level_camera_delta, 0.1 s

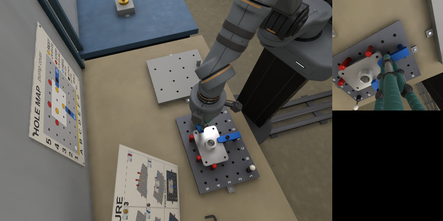R 98 663 297, 0 100 0, -51 0 86, 16. Base. Camera 1606, -4 88 47, 100 4 0

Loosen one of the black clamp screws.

R501500500500498500484 B500500500
